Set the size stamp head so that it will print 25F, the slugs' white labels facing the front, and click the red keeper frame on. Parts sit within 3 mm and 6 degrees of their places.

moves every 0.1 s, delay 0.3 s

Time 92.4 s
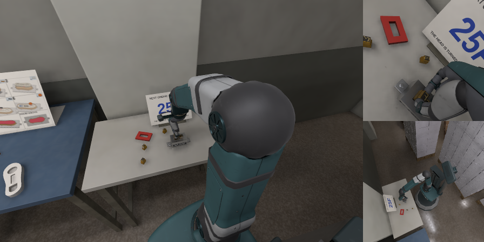C544 R491636364515591462469541586000t518548620i516573608m506544575e520534286 E473544

R500502499503500501500
R500503499503500501500
R500504499
R500503500501500500500
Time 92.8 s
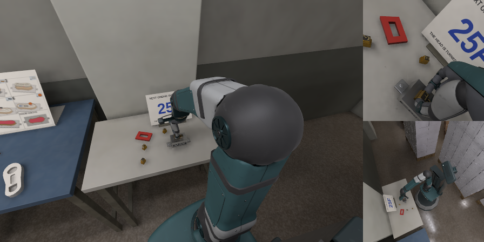C544 R491637363514593466468536588000t518548620i516573608m506544575e521534284 E473544

R500501500
hold
hold
Rt511479503i500499500
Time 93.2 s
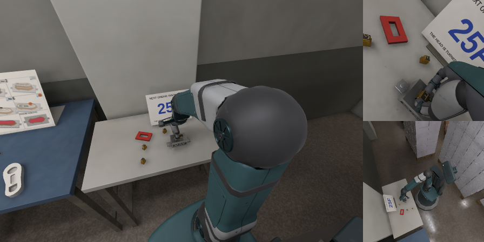C544 R491638363513594469468534588000t518549620i516574608m506544575e521534283 E473544

Rt511475503i500499500
Rt511475502i500501500
Rt499486501
Rt494499501
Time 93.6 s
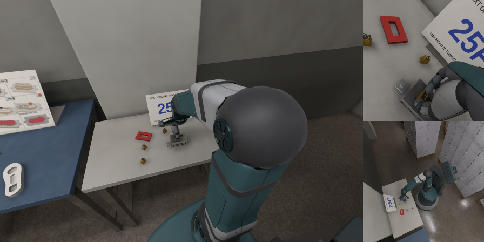C544 R491638363513594469468533589000t520546620i516573608m506544575e521534283 E473544

Rt491505501
Rt492508500
Rt494506499
Rt496504500
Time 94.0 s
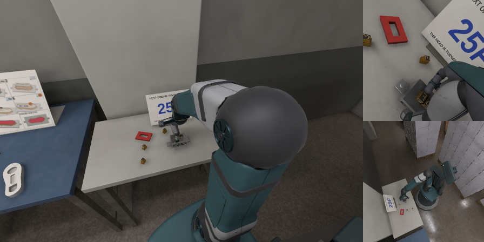C544 R491638363513594469468533589021t526522623i516574608m506544575e521534283 E473544

hold
hold
R500494502499500500500t499499500
R498486503498500499500t499499500
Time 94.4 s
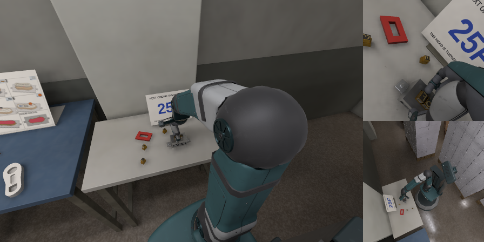C544 R491638363513594469468533589013t517530623i516574608m506544575e521534283 E473544

R494474503494501499500
R486467501491503499500
R466477498489509500500t500499501
R445494495488514501500
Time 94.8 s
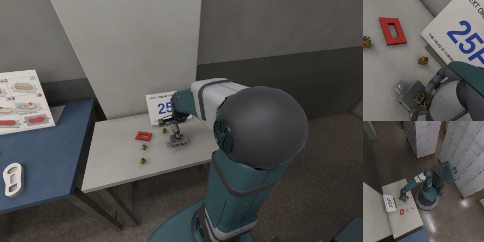C544 R491636364513594468468535588013t516530624i516574608m506544575e521534283 E473544

R434506493488517500500
R432509492490519499500
R437509492492518498500
R444508493493517498500
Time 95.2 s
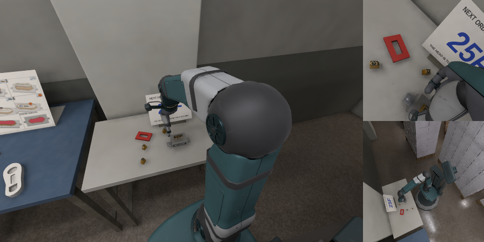C544 R478627362509588453478547585015t515529624i516574608m506544575e518534288 E473544

R459506495496513498500
R474504496498508498500
R488501498499504499500
hold
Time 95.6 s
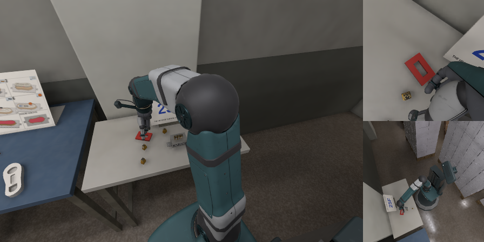C544 R452629359498581442500558581015t515529625i516574608m506544575e507538299 E473544

R500500500
hold
hold
Rt500493501i499507503m500501504
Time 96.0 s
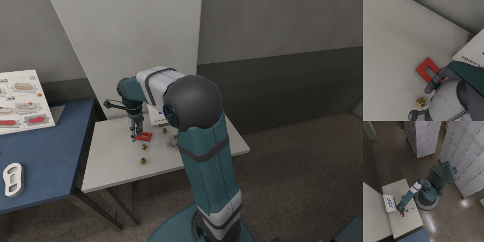C544 R445630358495580440507560579015t515529625i516574608m506544575e503540302 E473544

Rt499473501i500525507m498512524
Rt498452494i502540504m497546540
Rt498448484i505545495m498577529
Rt500460481i505530492m500574507
Ri503516493
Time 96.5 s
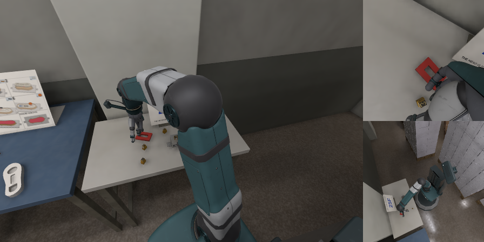C544 R445630358495580440507560580042t515513626i516590615m505549591e503540302 E473544

Rt502492492
Rt501498497
R500501500
R500507501
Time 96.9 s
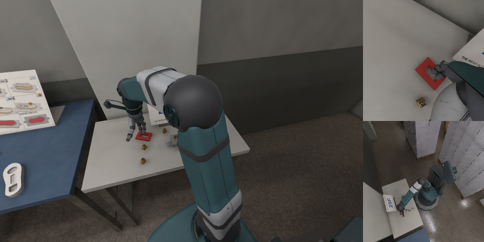C544 R445630358495580440507560580096t514465608i521629607m504629609e503540302 E473544

R500513501
R500517501
R501518501
R503514500500495500500
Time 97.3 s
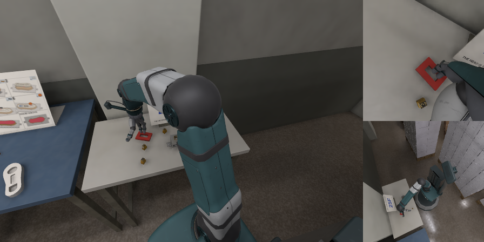C544 R445632358495580440507560579096t515464606i521630607m504630608e502540302 E473544

R506507500500489500500
R511502500500481500500
R515501501500474500500
R516501502500470500500
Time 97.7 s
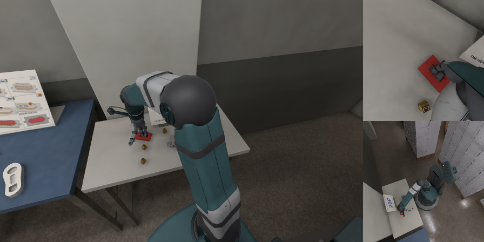C544 R446639358498580440504560580096t515464606i521630607m504630608e501541304 E473544

R517500504500468500500i500499501
R517500506500468500500
R515500508500469500500i501498501
R512500507500474500500
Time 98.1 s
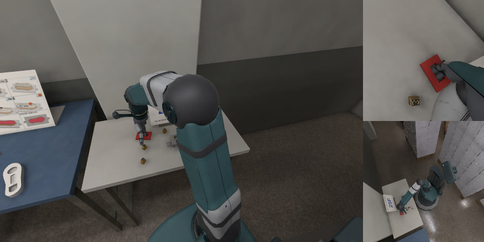C544 R453639359519580443474560576096t515464606i521631606m504630608e502541304 E473544

R509500506499481500500
Ri500499501
R500500501500499500500m500502499
R497500498500506500500
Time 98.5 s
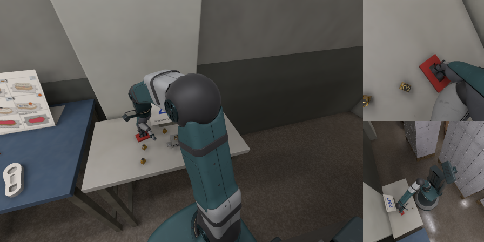C544 R459639362540580456446560559096t515464606i521630607m504630608e503541305 E473544

R495498496500510500500
R495494496500511500500
R496491497500509500500m499500500
R498494499500505500500
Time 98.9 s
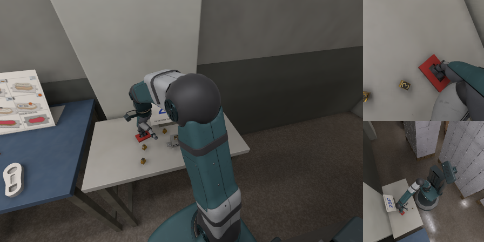C544 R459639362540580456446560559096t515464606i521630607m505631608e503541305 E473544

Ri500501500m500499501
R500500500
hold
R500499500t500504504i500492506m500493505
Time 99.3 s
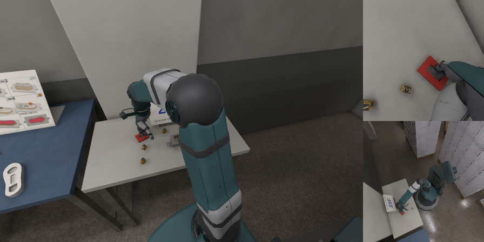C544 R458636361535580452453560565096t515464606i521629608m504631608e503540304 E473544

R500494500t500512510i500486511m500487510
R499489501501500501500i500486510m500488510
R495488508507501505500t500509507i500487509m500488509
R489492517514501510500t500506504i500487508m500488508
R484501525521500515500t500504502i500487506m500487505
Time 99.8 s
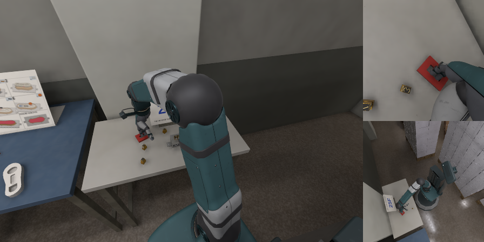C544 R458635361535580452453560565096t515468610i521623613m504624613e504540304 E473544

R482510529525500518500t500504502i500486504m500487503
R485516525525500517500t500505503i500490502m500488501
R490518516522500515500t500508505m500493501
R495516507516500511500t500508504i500498500m500496500
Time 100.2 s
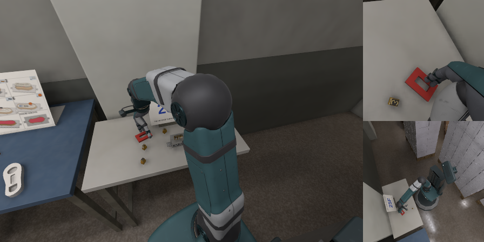C544 R453633368524591467447541574096t515479618i521606624m504609624e506538300 E473544

R499513502511500508500t500513503
Rt500506502i500497500m500498500
Rt500519504i500488501m500493500
R500500500t500505501i500498500m500498500
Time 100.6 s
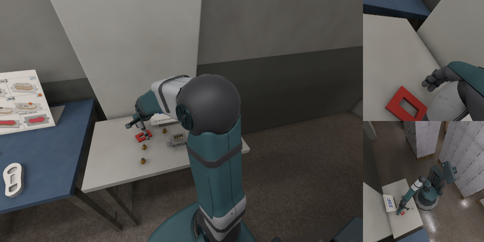C544 R447640376504600495442506581096t515486622i521596626m504598625e508537297 E473544

Rt501517502i500492501m500495500
R500501500t500496498i500499499m500494500
R500504500t500502498i500492499m500488500
R499508501t500500498i500493499m500488500
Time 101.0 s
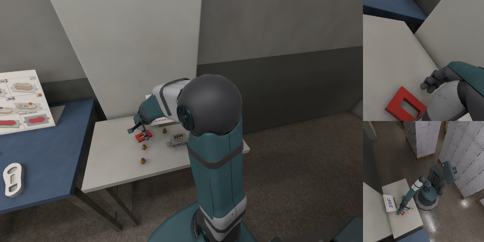C544 R447642376500600500442500581074t515502627i521589626m504593625e509537297 E473544

R499511501t500506499i500489500m500488500
R499512500t500509499i500495500m500495500
R500511500t500510500i500495500m500495500
R500509500t500511500i500497500
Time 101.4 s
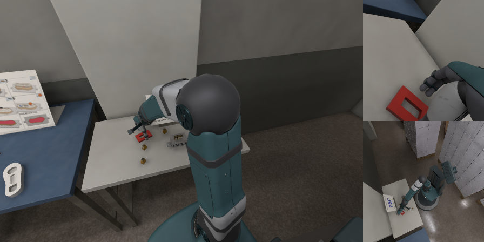C544 R447643377500600500442500581062t515505625i521582625m504582625e508538298 E473544

Rt500502500i500496500
R500503500t500505499i500495499m500497499
Rt500506499i500494499m500496499
R501502499500500500500t500510499i500492499m500495499
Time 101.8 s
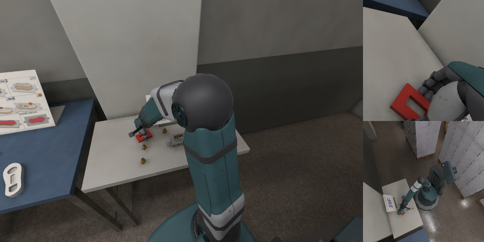C544 R447647377500600500442500581047t515513625i521576625m504575625e506539300 E473544

R501502499t500511499
hold
Rt501511499
hold
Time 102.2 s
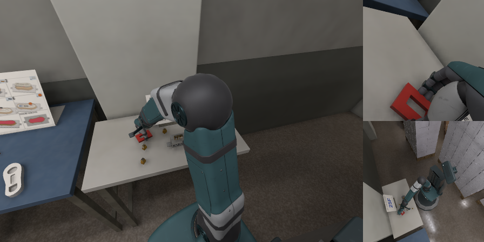C544 R447648377500600500442500581046t515513624i521574625m504574625e506539300 E473544

R500501500
R500495500
R500487500
R501472499
R504461499500501500500
R518460497500503500500
R534467493500506500500
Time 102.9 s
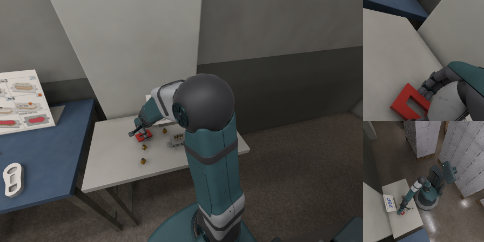C544 R447645377500600500442500581045t515513624i521574625m504574625e507538299 E473544

R550480490500509500500
R559493488500511500500
R564500488499513499500
R564501488499514499500
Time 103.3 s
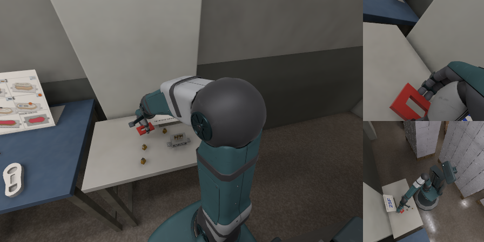C544 R454630375500600500445500584045t515513624i521573625m504574625e515535289 E473544

R560502489500513499500
R552505491500512499500
R535510495500508499500
R519513499499504499500
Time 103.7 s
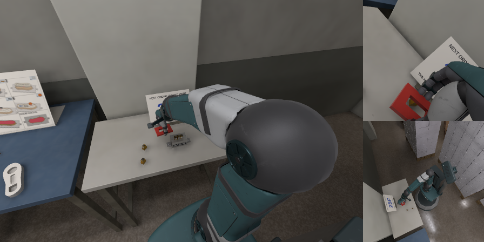C544 R478629370499600500461500592045t515513624i521573625m504574625e524534274 E473544

R508510501
hold
hold
hold
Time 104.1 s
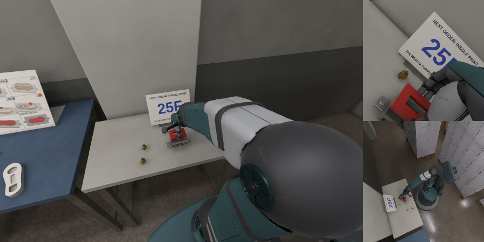C544 R492632368500600500472500596045t515513624i521573625m504574625e525534268 E473544

hold
hold
R500503500
R500506501
R500507501
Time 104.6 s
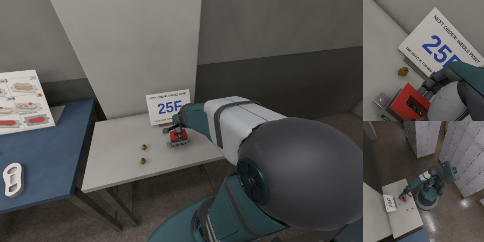C544 R493633368500600500472500596045t515513624i521573625m504574625e525534269 E473544

R500507500
R500507500
R500507500
hold
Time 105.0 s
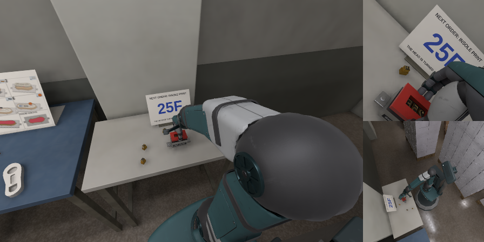C544 R493635368500600500472500596045t515513624i521573625m504574625e525534271 E473544

hold
hold
Rt501509499i500495499
Rt500503500i500498500m500499500
Rt500499500i500501500m500501500
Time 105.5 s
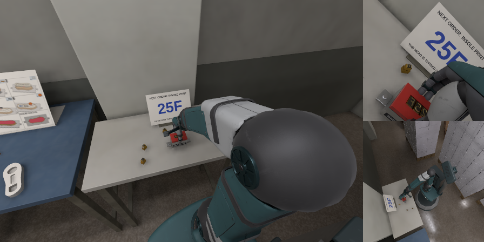C544 R493637368500600500472500596047t515512624i521574626m504574625e524534272 E473544

Rt500497500i500503500m500503500
Rt500495500i500505500m500505500
Rt500494500i500510500m500509500
Rt500499500i500507500m500507500
Rt500502500m500504500
hold
R501499499
hold
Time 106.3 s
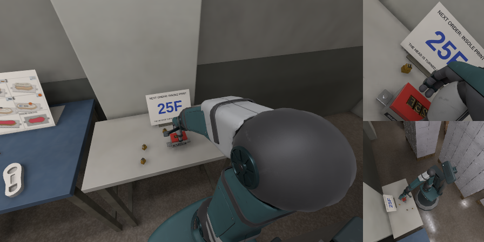C544 R493637368500600500472500596060t515507624i521583626m504583625e524534272 E473544

R501497498
R500494498
R500491498
R500490499
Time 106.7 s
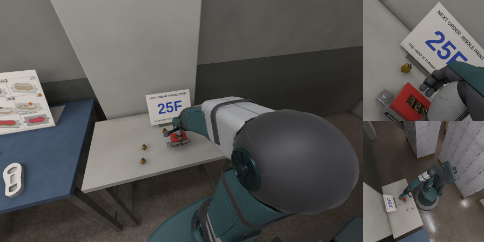C544 R493637368500600500472500596059t516510624i521584626m504583625e524534272 E473544

hold
R501498500
hold
hold
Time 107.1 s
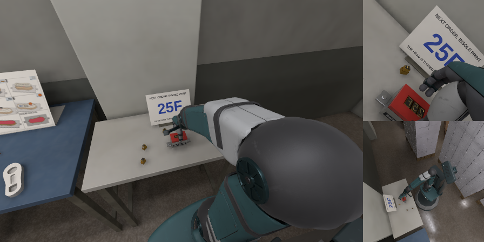C544 R493634367500600500472500596059t516510624i521584626m504583625e525534269 E473544

Rt501509500i500493500m500493500
R500500500t502520500i500485500m500486500
Ri500485500m500486500
Ri500489500m500489500
hold
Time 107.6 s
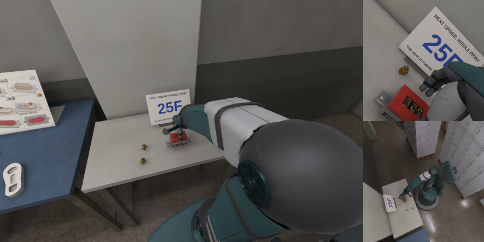C544 R493633367500600500472500596056t516511624i521582626m504582625e525534268 E473544

hold
hold
hold
hold
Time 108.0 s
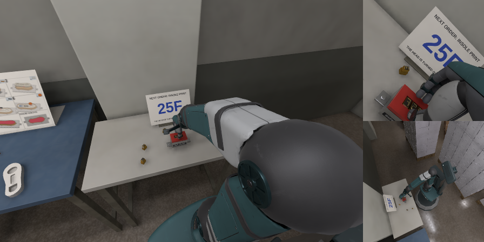C544 R493633367500600500472500596022t518529624i521566626m504567625e525534268 E473544

R499504500
R499508500
R500510500
R500509500
R500513499i500502500
R501516499t499502501i500503500
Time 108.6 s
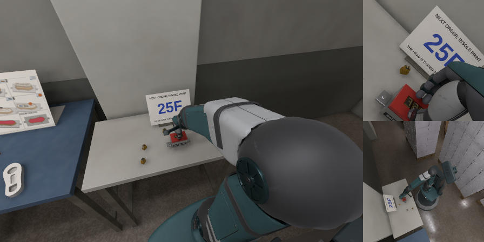C544 R493635367500600500472500596021t518530624i521566626m504566625e525534270 E473544

R501517499i500504500
Rt498503501i500504500m499501500
R501513500t498502501
R502508500t497501501i500501501
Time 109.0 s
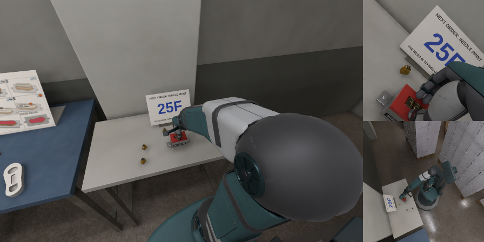C544 R493636368500600501472499596021t517529624i521565625m504566625e524534271 E473544

R502498501
R502488501t497498499i500496500m501499500
R502481501t498497498i500495499
R501482499t500498499i500497500
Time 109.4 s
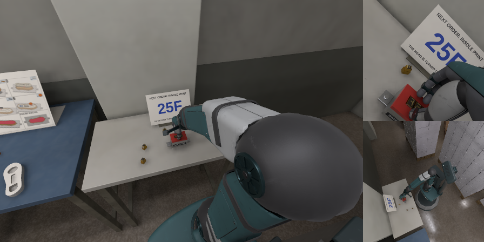C544 R493635367500600499472501596021t516531625i521569625m503567625e525534271 E473544

R500490500501500500500t501500500i501500500
Rt500501500i500501500
Rt500501500
hold
